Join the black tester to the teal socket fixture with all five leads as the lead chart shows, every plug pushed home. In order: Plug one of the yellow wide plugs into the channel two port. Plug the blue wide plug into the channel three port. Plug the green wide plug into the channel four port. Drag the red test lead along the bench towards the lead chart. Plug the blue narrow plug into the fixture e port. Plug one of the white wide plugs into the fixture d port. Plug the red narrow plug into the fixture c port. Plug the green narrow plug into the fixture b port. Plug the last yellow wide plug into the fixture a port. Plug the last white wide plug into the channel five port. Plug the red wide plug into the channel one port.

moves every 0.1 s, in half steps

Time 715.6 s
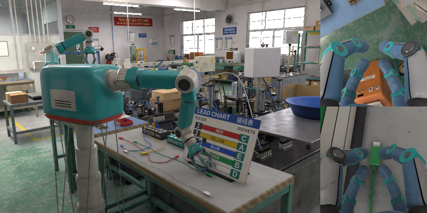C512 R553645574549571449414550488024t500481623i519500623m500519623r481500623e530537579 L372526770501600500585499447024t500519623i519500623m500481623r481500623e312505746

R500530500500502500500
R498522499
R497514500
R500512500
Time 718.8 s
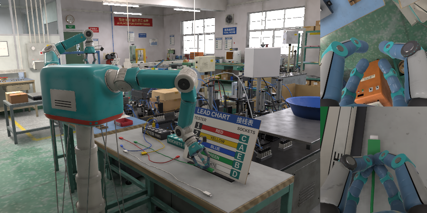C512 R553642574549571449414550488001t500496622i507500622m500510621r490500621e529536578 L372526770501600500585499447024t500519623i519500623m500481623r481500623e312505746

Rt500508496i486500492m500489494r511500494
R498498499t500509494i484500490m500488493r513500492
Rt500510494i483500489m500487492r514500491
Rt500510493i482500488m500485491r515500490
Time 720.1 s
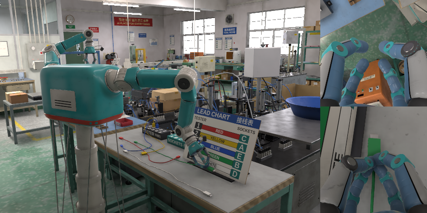C512 R553642574549571449414550488000t500498620i507500622m500509621r492500621e529535577 L372526770501600500585499447024t500519623i519500623m500481623r481500623e312505746

R474464520509500508500t500508495i482500489m500486491r514500491
R452434537517500514500
R441422547520500517500
R441424552518500519500t500512492i478500485m500482488r518500488
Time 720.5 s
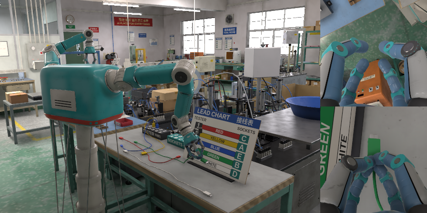C512 R544631581542580457410543493000t500497621i507500622m500509621r491500621e525524570 L372526770501600500585499447024t500519623i519500623m500481623r481500623e312505746

R445430561520500520500t500515490i475500481m500479485r522500485
R448436566521500518500t500517487i472500477m500475481r525500481
R451442574521500518500t500519485i469500473m500473478r528500477
R459446581520500517500t500520483i467500469m500470474r530500474
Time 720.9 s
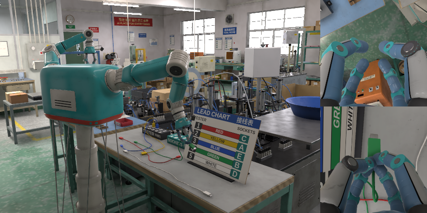C512 R532617597530591470405531499000t500499620i507500622m500509621r492500621e519515563 L372526770501600500585499447024t500519623i519500623m500481623r481500623e312505746

R466448587520500517500t500521482i466500467m500469472r531500472
R469450590518500519500t500518485i468500472m500472476r529500476
R468456592518500519500t500515488i471500476m500474480r526500480
R465464595521500518500t500513490i474500480m500478483r523500483
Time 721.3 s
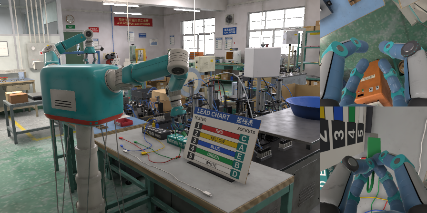C512 R525607617517597483402518502000t500500620i507500622m500508621r492500621e520515565 L372526770501600500585499447024t500519623i519500623m500481623r481500623e312505746

R458476594521500518500
R450486591521500518500
R442494588520500517500e527504558
R438496587520500517500e526506562
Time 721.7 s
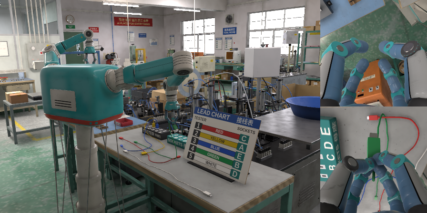C512 R514604637504600498400504504000t500499620i507500622m500508621r492500621e526516576 L372526770501600500585499447024t500519623i519500623m500481623r481500623e312505746

R436496585521500518500
R433500583521500521500
R435498581520500520500
R438498584521500518500
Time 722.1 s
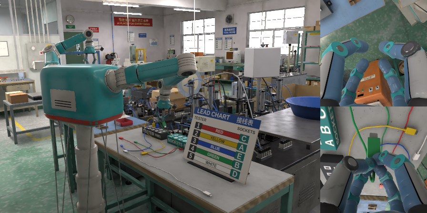C512 R499604656489599513401489504000t500499620i507500622m500508621r492500621e531520589 L372526770501600500585499447024t500519623i519500623m500481623r481500623e312505746

R447502592523500520500
R460506595523500520500t500514489i472500478m500476482r524500482
R476512598523500520500t500517487i469500474m500473478r527500478
R491514601521500518500t500519484i467500470m500470474r530500474e503532564
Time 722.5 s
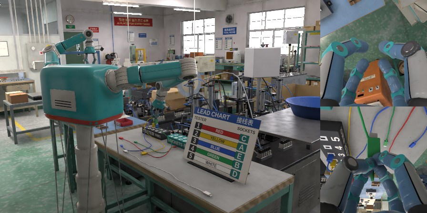C512 R490605678475592529403474501000t500500620i507500622m500508621r492500621e533526604 L372526770501600500585499447024t500519623i519500623m500481623r481500623e312505746

R499518602521500518500t500520483i466500468m500469472r531500472e501532559
R504520602521500518500
R507522602520500517500
R508524597518500516500
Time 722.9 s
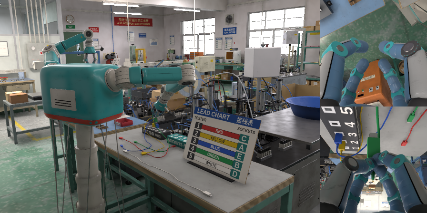C512 R490610702463583542408461496000t500500620i507500622m500508621r492500621e532536617 L372526771501600500585499447024t500519623i519500623m500481623r481500623e312504746

R515528590515500513500
R521534579511500509500
R527538566506502505500
R531540556t500518486i468500472m500472476r529500476
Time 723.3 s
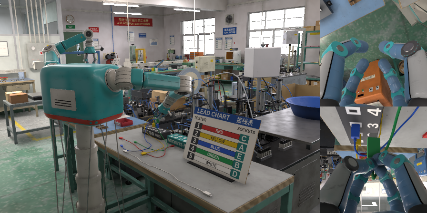C512 R495618720457576548411454493000t500500620i507500622m500508621r492500621e528550628 L372526771501600500585499447024t500519623i519500623m500481623r481500623e312504746

R526542544t500515488i471500476m500474480r526500480
R516540530t500513490i474500480m500477483r523500483e478536534
R509522514m500478483e489516519
R503506503
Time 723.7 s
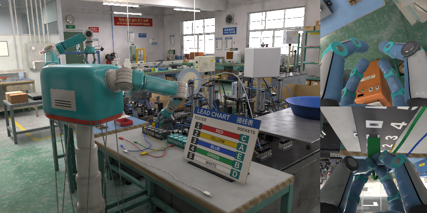C512 R499626727457576549411454493000t500500620i507500622m500508621r492500621e524558635 L372526771501600500585499447024t500519623i519500623m500481623r481500623e312505746

hold
hold
hold
hold
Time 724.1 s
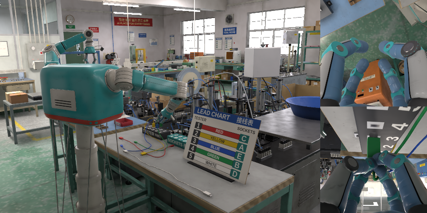C512 R499627728457576549411454493000t500500620i507500622m500508621r492500621e524558635 L372526771501600500585499447024t500519623i519500623m500481623r481500623e312504746

R498504499502490501500
R498510499500482503500
R498512499499484502500
R500508500499490502500
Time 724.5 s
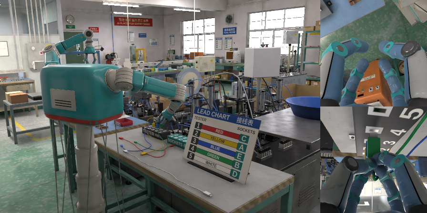C512 R499629728451576544413453484000t500500620i507500622m500508621r492500621e522561637 L372526771501600500585499447024t500519623i519500623m500481623r481500623e312505746

R498506499
R498504499500498500500
R498504499
hold
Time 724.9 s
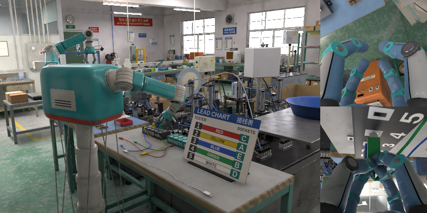C512 R499630728450575543414453483000t500500620i507500622m500508621r492500621e520563638 L372526770501600500585499447024t500519623i519500623m500481623r481500623e312504746

R500502497t500514489i472500478m500476481r524500481
Rt500517487i469500474m500473478r527500478
Rt500519485i467500470m500470474r530500474
Rt500520483i466500468m500469472r531500472
hold
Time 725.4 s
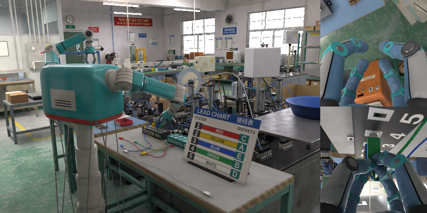C512 R499630728450575543414453483000t500500620i507500622m500508621r492500621e520563638 L372526770501600500585499447024t500519623i519500623m500481623r481500623e312504746

R498506499
R498510499497498500500
R500514497
R501518498
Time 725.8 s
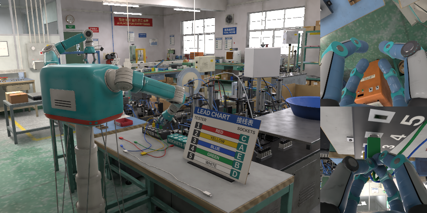C512 R499631728450575542414452482000t500500620i507500622m500508621r492500621e520563639 L372526770501600500585499447024t500519623i519500623m500481623r481500623e312504746

R500522497
R498522496i466500468
hold
R498510496
